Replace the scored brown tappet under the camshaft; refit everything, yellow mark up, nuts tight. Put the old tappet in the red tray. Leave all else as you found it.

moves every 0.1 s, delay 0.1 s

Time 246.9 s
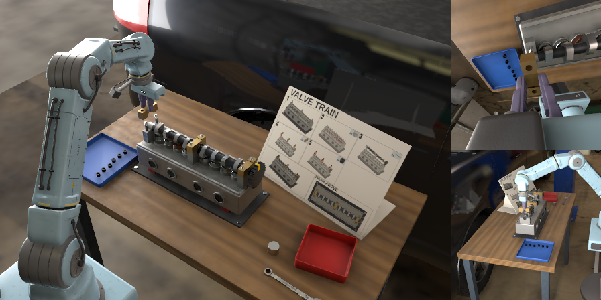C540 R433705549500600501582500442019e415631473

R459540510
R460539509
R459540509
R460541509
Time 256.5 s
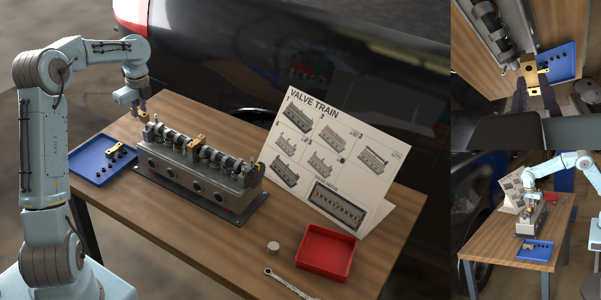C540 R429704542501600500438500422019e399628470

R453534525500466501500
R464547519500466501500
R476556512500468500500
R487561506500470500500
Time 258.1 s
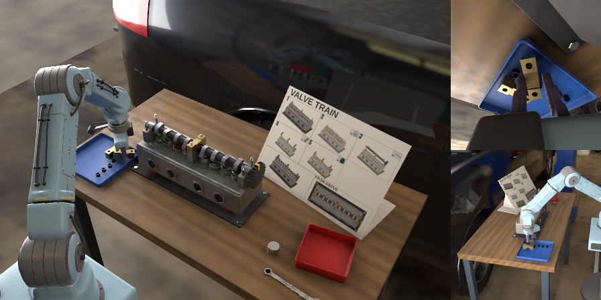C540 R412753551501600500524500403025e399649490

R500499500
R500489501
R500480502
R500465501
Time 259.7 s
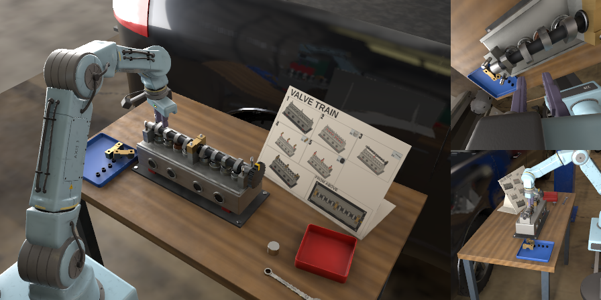C540 R455708531500600500567500426025e422625463

R554496476500483500500
R542510481499486500500
R529523486499490499500
R514522494500495499500
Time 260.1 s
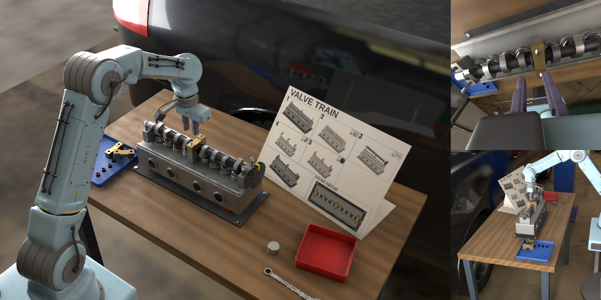C540 R474711522500600500581500442025e432626460

R504513498
R500506499
hold
hold
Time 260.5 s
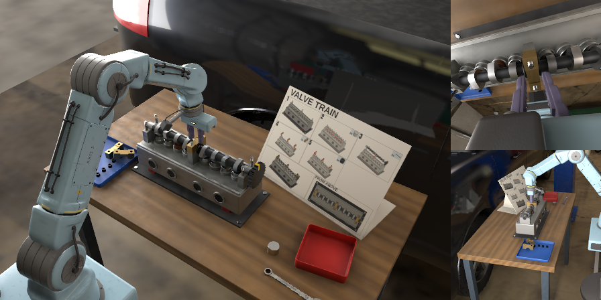C540 R475715522501600500582499443025e433627461

hold
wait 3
R501505500
R502509500
R502507500
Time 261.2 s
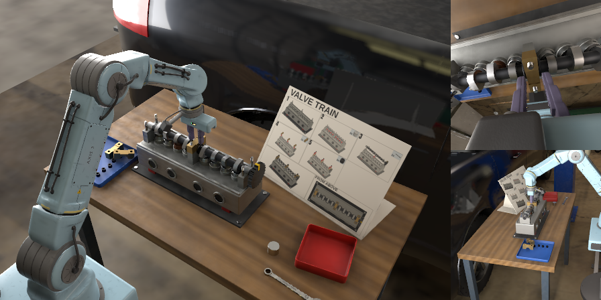C540 R475717522501600500582499443025e434628462

hold
hold
hold
R500500500500501500475
hold
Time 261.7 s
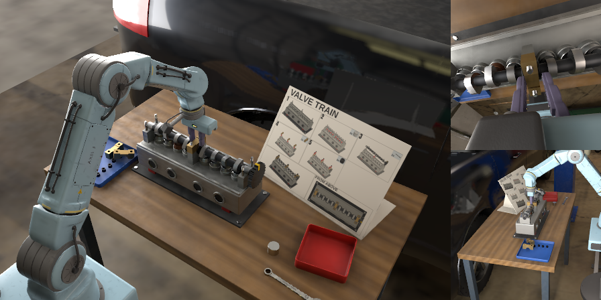C540 R475717522501600500582499442024e434628462

hold
hold
hold
hold
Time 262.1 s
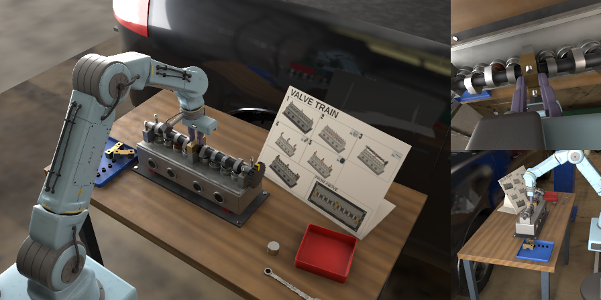C540 R475717522501600500581499442019e434628462

R499499500
R500491500
R500481500
R500477500
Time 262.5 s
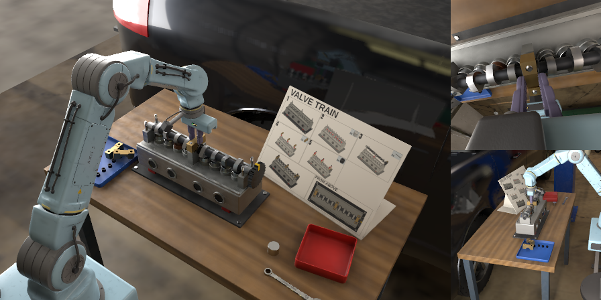C540 R475714522501600500581500442019e433627461

R501480500
R501489500
R500495500
hold
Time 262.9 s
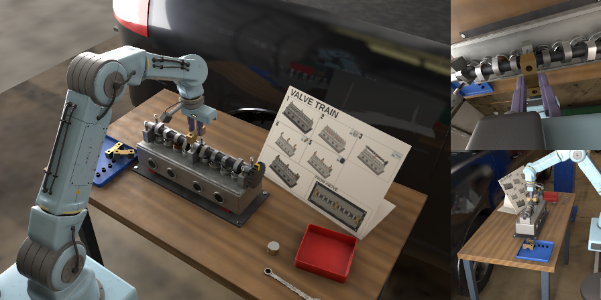C540 R475708522501600500581499442019e433625459

R500500500
R499498500
R494486503
R486475507
R469482515
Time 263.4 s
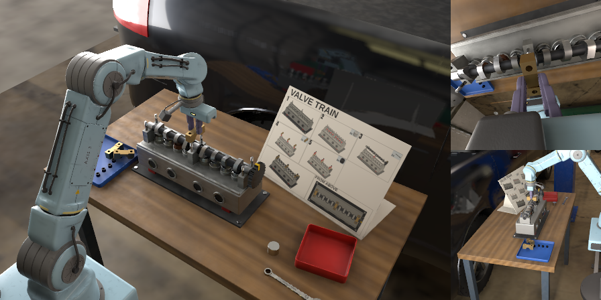C540 R474705522501600500581500442019e432625458

R452496523
R444503527
R444504527
R444505527
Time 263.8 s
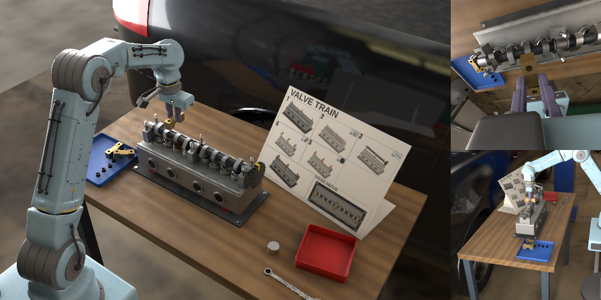C540 R456701531501600500581499442019e424624461

R444505528
R444504527
R444505527
R444507527
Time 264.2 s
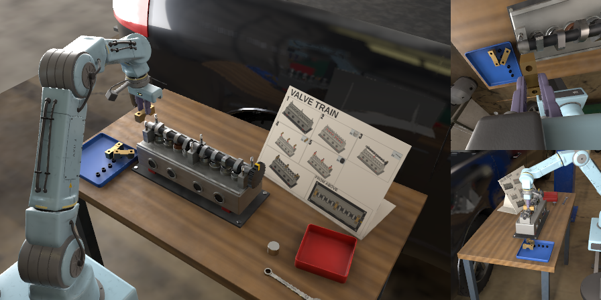C540 R429704544501600500581499442019e412628469

R446511527
R448520525
R453530522
R463542518e479524523
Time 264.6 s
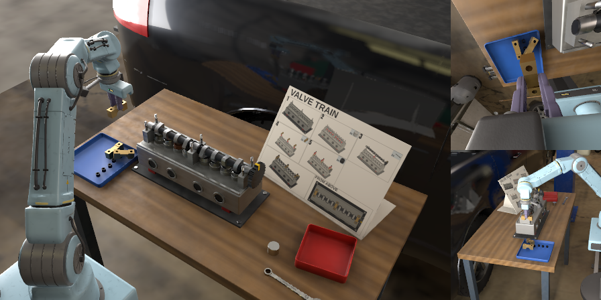C540 R408709554501600500581499442019e404634477

R473551514
R484557508
R493559504
R499555501
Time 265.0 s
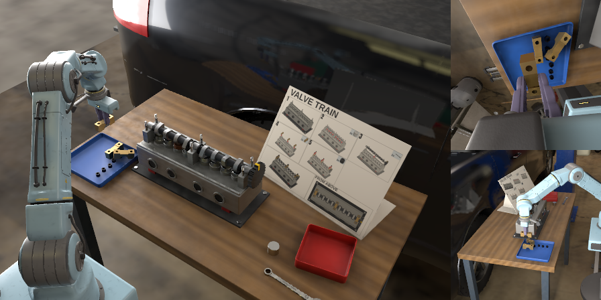C540 R395733561501600499581499442019e397648489

R501547500
R501535499
R501524500
R501513500
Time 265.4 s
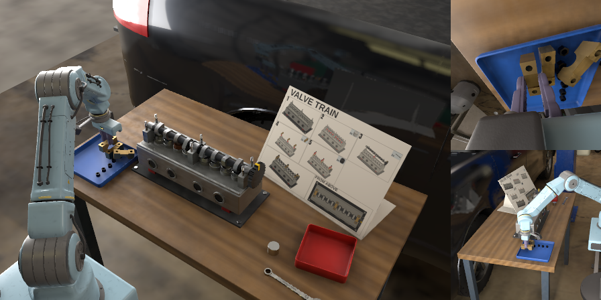C540 R395752561501600500581499442019e397655494

hold
hold
R498498501
R495493503
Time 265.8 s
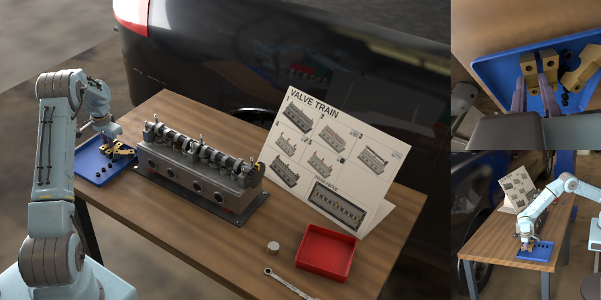C540 R395753561501600499581499442019e396656494

R488492507501499501500
R483497510
R486506508
R494510504
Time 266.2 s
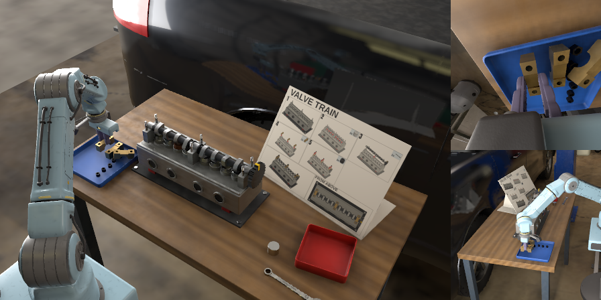C540 R390751564500600500582500442019e394658495

R499508501
hold
hold
R500501500500500500510
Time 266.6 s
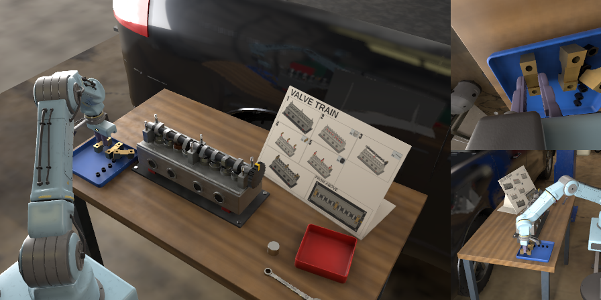C540 R389754565500600500582500442019e393659496

R500501500500500500507
hold
hold
R500498501
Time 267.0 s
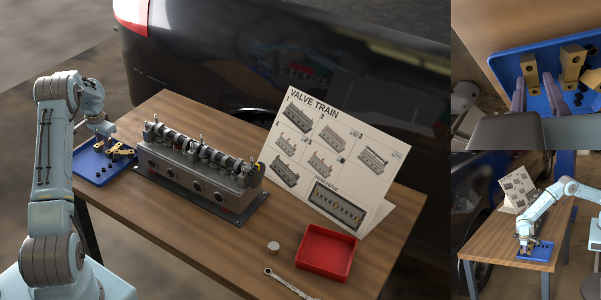C540 R389754565500600500582500443026e393659496

R499492501
R499479501500503500500
R500462501500509500500
R502450501500514500500
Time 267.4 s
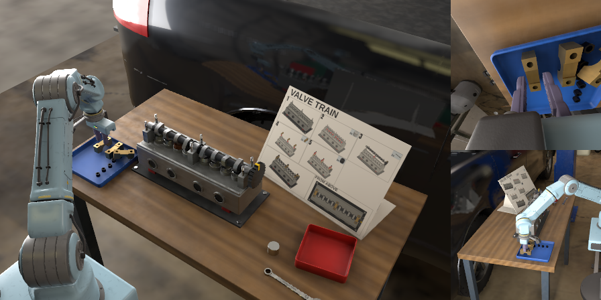C540 R389749565500600500581500441026e393657495

R504444500500517500500
R510444497500518500500
R519445493500521500500
R531453487500522500500
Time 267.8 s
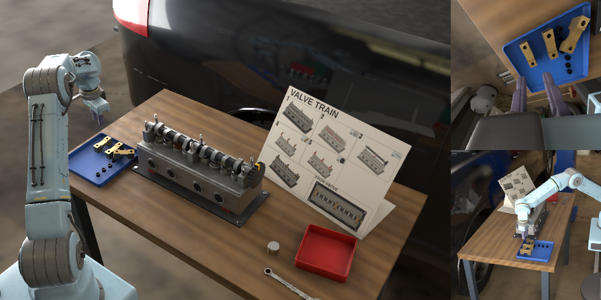C540 R391726565501600500564500424026e393647488

R540463482500522500500
R548475478500521501500
R552485476500520501500
R555493474500519500500
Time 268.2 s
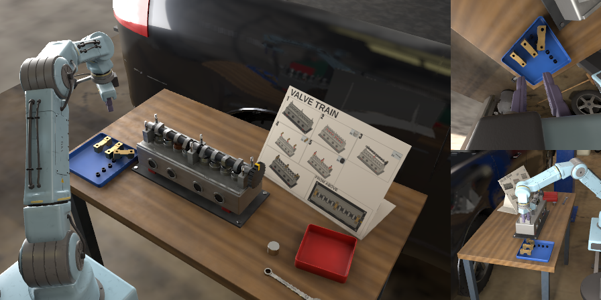C540 R410709556500600501532501405026e401634477

R555497473499517500500
R555499473499516500500
R554499474500517500500
R554499473500517500500
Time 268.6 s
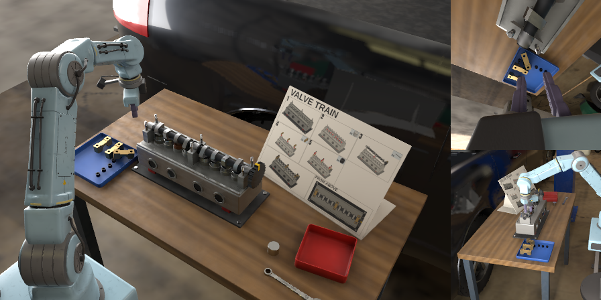C540 R431708546500600500510500400026e407630472

R555499472500517500500
R555499473500517499500
R555498473500516499500
R554499473500516500500
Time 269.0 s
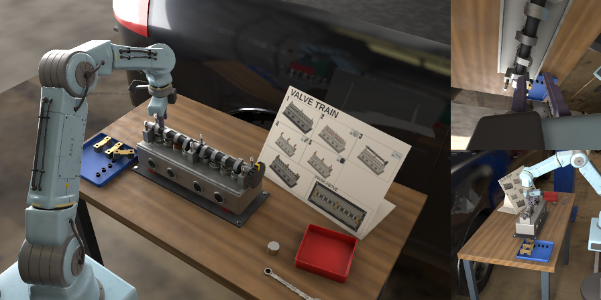C540 R455707534500600500483500401026e416627468

R555499472500517500500
R554501472500517500500
R553505473500518500500
R541513479500516500500
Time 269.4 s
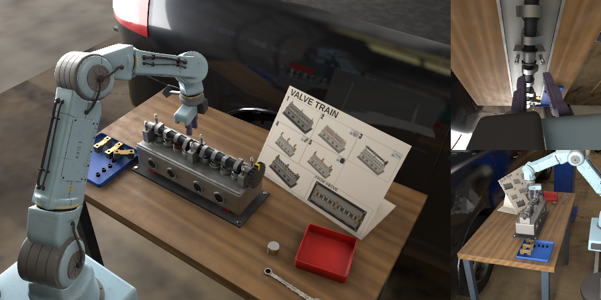C540 R479707522500600500459501409026e426628466

R522522488500512500500
R507521497500507500500
R502512500
R500502500
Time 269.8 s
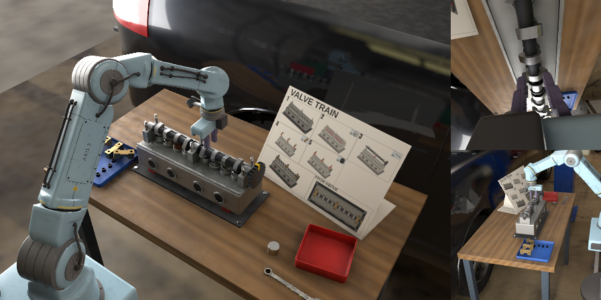C540 R490714516500600500443500418026e432631468

hold
hold
R500500500500500500503
hold
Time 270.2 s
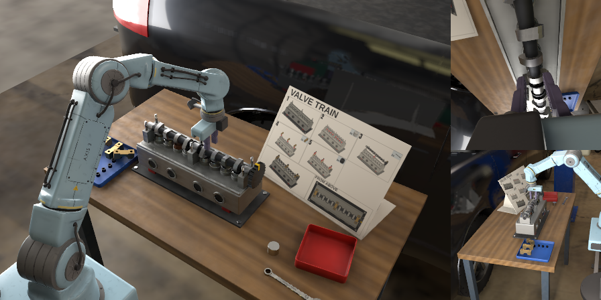C540 R490715516500600500443500418026e432631468

hold
hold
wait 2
R499512500503501504500
R497524500506501509500
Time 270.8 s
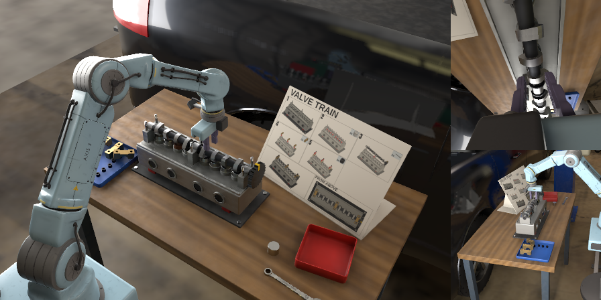C540 R490715516499600501443501418029e432631468

R498526500507501512500
R497521501509500513500
R497513500510500514500
R497506499509500513500
